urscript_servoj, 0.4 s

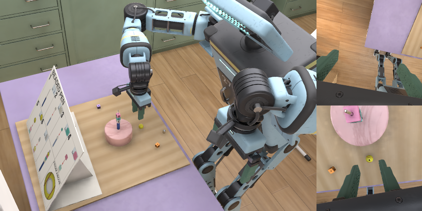R joints 113 41 -95 116 -93 85 -110, 440 -163 104, 1 0 -100, 8 -100 0, 36. L joints 5 139 39 86 135 -101 25, 441 351 457, 0 0 -100, 0 -100 0, 110. Torso joints 431. Base. Camera 839 694 1109, -35 -61 -71, -90 44 6
servoj([1.9788, 0.7239, -1.6562, 2.0174, -1.6244, 1.4855, -1.9252]) # right
rq_move(171) # right
servoj([0.0908, 2.4174, 0.6755, 1.4939, 2.3610, -1.7669, 0.4391]) # left
rq_move(0) # left
set_torso([0.431])
set_base([0.000, 0.000, 0.0000])

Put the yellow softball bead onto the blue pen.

servoj([1.9472, 0.7328, -1.6726, 2.0471, -1.6603, 1.4638, -1.9091]) # right
set_base([0.000, 0.000, -0.0001])
